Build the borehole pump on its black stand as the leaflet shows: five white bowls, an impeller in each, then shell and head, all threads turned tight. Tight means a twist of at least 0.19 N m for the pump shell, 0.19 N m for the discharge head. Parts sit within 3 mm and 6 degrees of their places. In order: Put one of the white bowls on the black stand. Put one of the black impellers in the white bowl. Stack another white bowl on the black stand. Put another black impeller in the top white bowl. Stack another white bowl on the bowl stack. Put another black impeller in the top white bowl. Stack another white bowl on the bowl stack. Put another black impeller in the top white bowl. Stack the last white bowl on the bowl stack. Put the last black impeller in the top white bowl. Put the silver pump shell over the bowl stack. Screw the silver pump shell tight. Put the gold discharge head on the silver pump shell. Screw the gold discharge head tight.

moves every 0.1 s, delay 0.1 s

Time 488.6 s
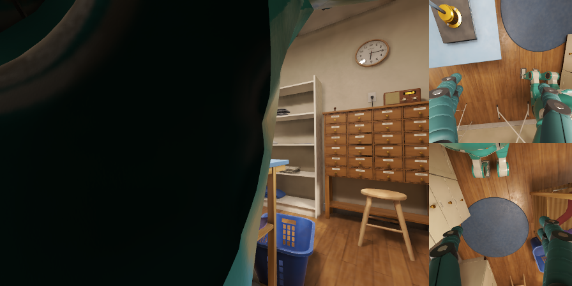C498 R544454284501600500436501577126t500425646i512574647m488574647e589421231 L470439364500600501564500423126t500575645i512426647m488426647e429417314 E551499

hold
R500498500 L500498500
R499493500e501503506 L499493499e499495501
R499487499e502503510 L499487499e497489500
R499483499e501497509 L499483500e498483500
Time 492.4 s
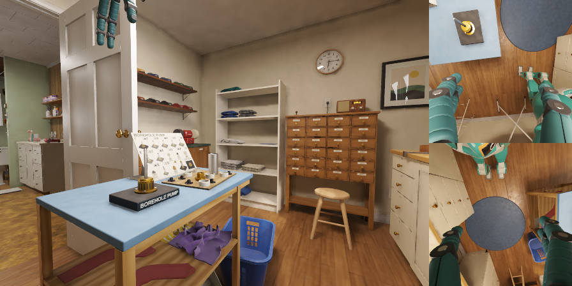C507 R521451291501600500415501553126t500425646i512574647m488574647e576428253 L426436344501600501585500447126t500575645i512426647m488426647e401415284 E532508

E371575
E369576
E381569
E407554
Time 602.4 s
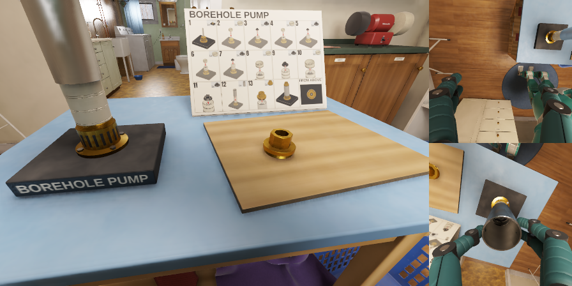C531 R451485320500600499425500434052t500466645i512535646m488535646e521439297 L367426269500600501599500514126t500575645i512426647m488426647e387405207 E492531

R500502499500486500500
hold
hold
hold
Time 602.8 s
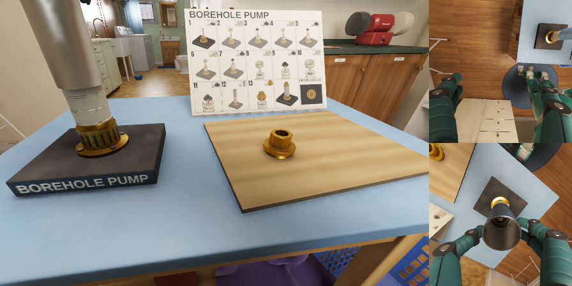C531 R451485320500600499430499429052t500466645i512535646m488535646e521439297 L367426269500600501599500514126t500575645i512426647m488426647e387405207 E492531

hold
hold
R500502500500486501500e502499501
R500506500500472501500
R500508500500465500500
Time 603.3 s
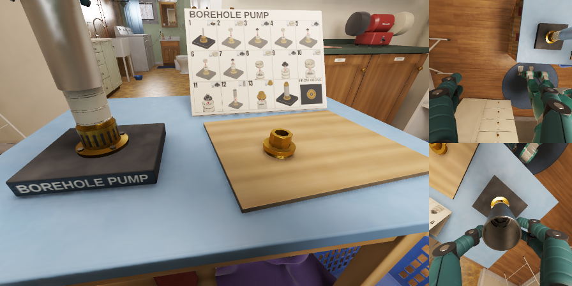C531 R451487320500600499452499412052t500466645i512535646m488535646e522440297 L367426269500600501599500514126t500575645i512426647m488426647e387405207 E492531

R499510500501462500500
R499512500501460500500e499508502
R500512500500460500500e499507502
R500511500500460500500e501505501
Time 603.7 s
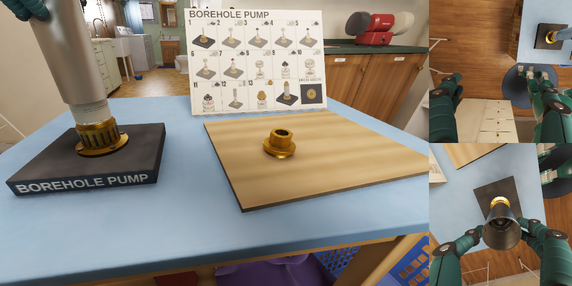C531 R451492320501600499511499401052t500466645i512535646m488535646e521443298 L367426269500600501599500514126t500575645i512426647m488426647e387405208 E492531

R500511500500461500500
R499510499500461501500
R499511499500461501500
R500508500500463500500
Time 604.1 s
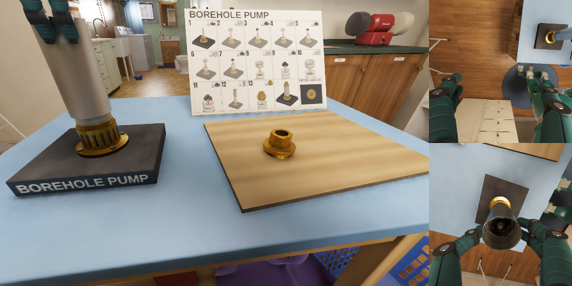C531 R451497320500600499560499420052t500466645i512535646m488535646e522447299 L367426269500600501599500514126t500575645i512426647m488426647e387405207 E492531

R500507500500469500500
R500505500501482500500
R500504499500494500500e501499500
hold
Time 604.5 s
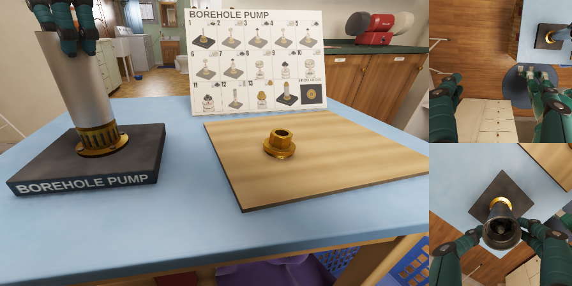C531 R451500320501600500581499441052t500466645i512534646m488534646e522449299 L367426269500600501599500514126t500575645i512426647m488426647e387405207 E492531

hold
R501500499500521500500
R501500499500542500500
R501500499499551500500
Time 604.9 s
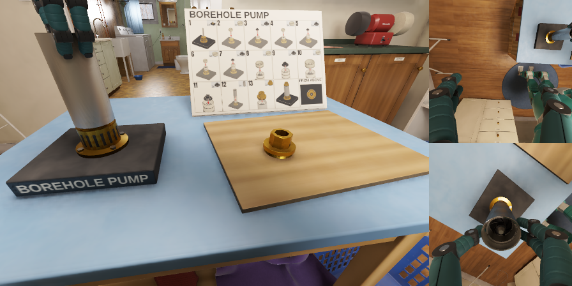C531 R451500320500600500552500414052t500465645i512534646m488534646e522449299 L367426269500600501599500514126t500575645i512426647m488426647e387405207 E492531

R500500499499554499500e499498499
R500500499499555499500
R500500499500555500500e501496500
R500500499500555500500
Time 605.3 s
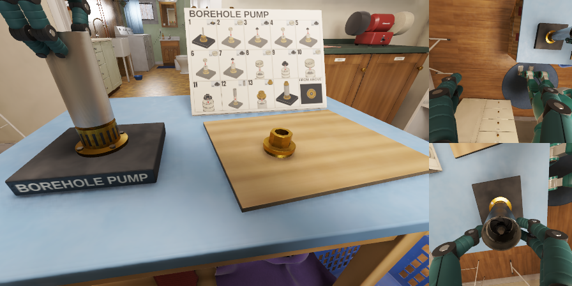C531 R451500321500600500482500402052t500466645i512534646m488534646e522448299 L367426269500600501599500514126t500575645i512426647m488426647e387405207 E492531

R500500500499555500500
R500500500499554500500e501497500
R500500500499554500500
R500500500499554500500
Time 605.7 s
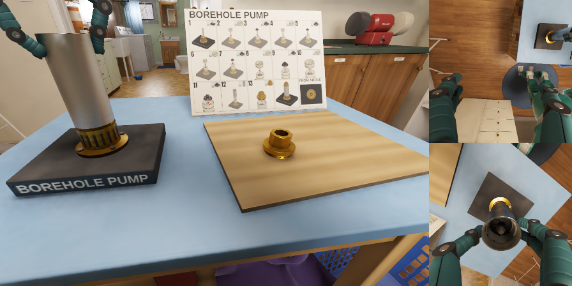C531 R451500321500600500415500447052t500466645i512534646m488534646e522447299 L367426269500600501599500514126t500575645i512426647m488426647e387405208 E492531

R500500500500554500500e501496500
R500500500500555500500
R500500500499555500500
R500500501499554500500e500496499
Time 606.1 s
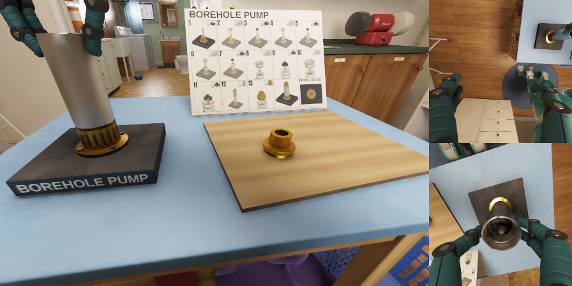C531 R451501320500600500407500537052t500466645i512534646m488534646e523446299 L367426269500600501599500514126t500575645i512426647m488426647e387405208 E492531

R500500501500554500500
R500500501500554500500
R500500501500554500500e501494499
R500500501500554500500
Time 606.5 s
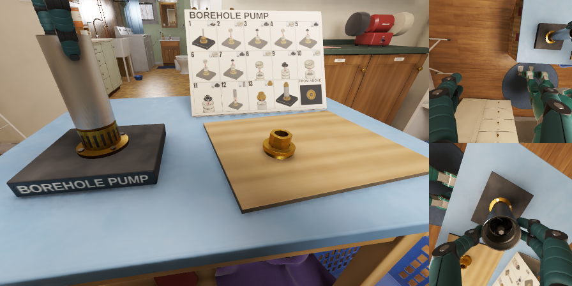C531 R451501320500600500464500593052t500466645i512534646m488534646e523443299 L367426269500600500599500514126t500575645i512426647m488426647e387405208 E492531

R501500501500555500500
R501500501500555500500
R501500501500554500500e499495499
R501500501500554499500
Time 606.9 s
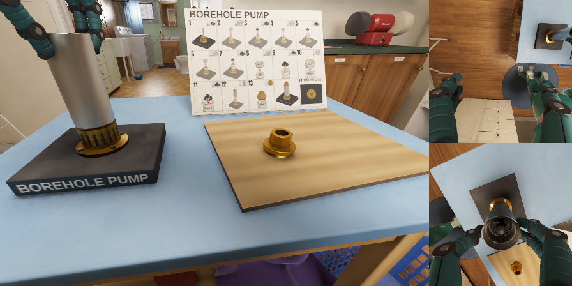C531 R451500320500600501535499594052t500466645i512534646m488534646e523442298 L367426269500600501599500514126t500575645i512426647m488426647e387405208 E492531

R501500501499554499500e497495497
R501500501499554500500
R502500500500553500500e500494499
R502500500500546499500
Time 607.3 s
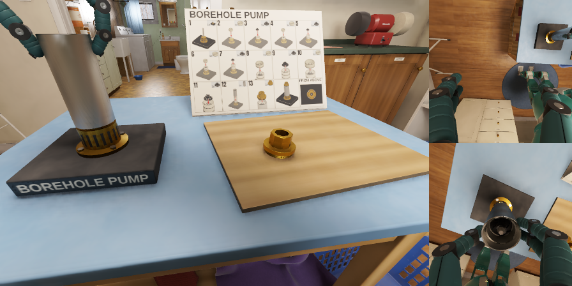C531 R451501320500600500593500538052t500465645i512534646m488534646e522440297 L367426269500600501599500514126t500575645i512426647m488426647e387405207 E492531

R502500500500536499500
R502500500500520500500
R502500500500507500500
hold
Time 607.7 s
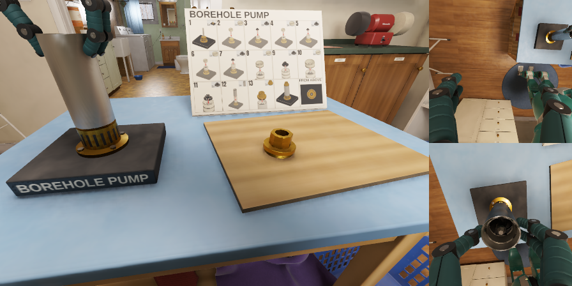C531 R451501320500600501600500504052t500465645i512534646m488534646e521439297 L367426269500600501599500514126t500575645i512426647m488426647e387405207 E492531

hold
R501501500t500515497i500490498m500490498
Rt500505500i500497500m500497500
Rt500499500i500501500m500501500
Rt500498500i500502500m500502500
Rt500497500i500504500m500504500
R501501500m500503500
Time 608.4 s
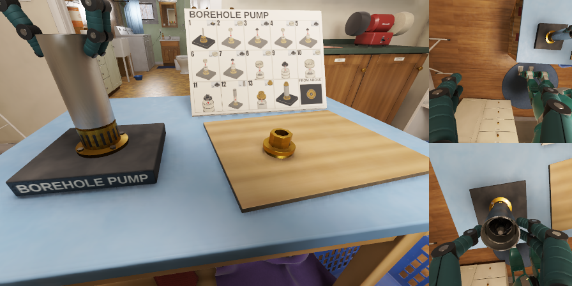C531 R451501320501600501600499504056t500462645i512535646m488535646e521439297 L367426269500600501599500514126t500575645i512426647m488426647e387405208 E492531

Rt500499500i500502500
hold
R500500500500496500500
R500500500500477500500t500500499e501500500
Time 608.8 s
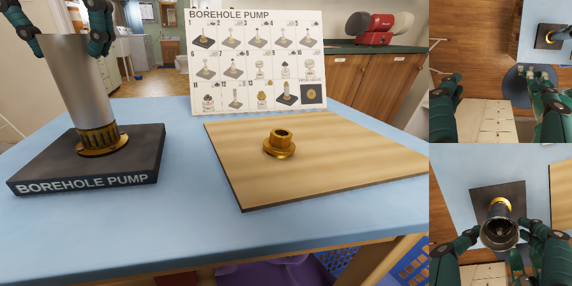C531 R451501320501600501600499507060t500460645i512538646m488538646e521439297 L367426269500600501599500514126t500575645i512426647m488426647e387405208 E492531

R500500500500458500500
R500500500500448500500
R500500500500444500500e503503501
R500500500500442500500
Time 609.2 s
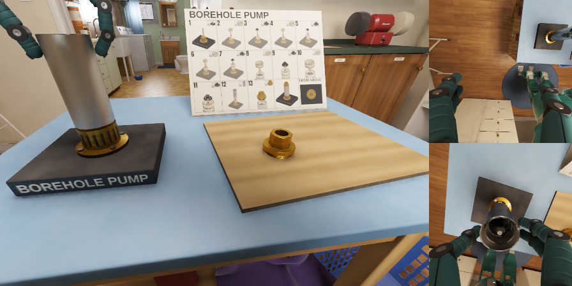C531 R451501320501600500577499564060t500460645i512538646m488538646e522441298 L367426269500600501599500514126t500575645i512426647m488426647e387405207 E492531

R500499500501442501500t500500501
R500500500500443501500i500501500
R500500501500443500500e500504501
R500500501501442500500
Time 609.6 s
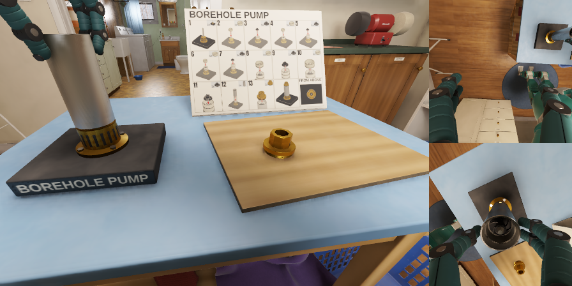C531 R451501320500600500499500600060t500460645i512538646m488538646e523443299 L367426269500600501599500514126t500575645i512426647m488426647e387405208 E492531

R500500500501442500500
R500500500500443500500e500502500
R500500500500443500500
R500500500500442500500
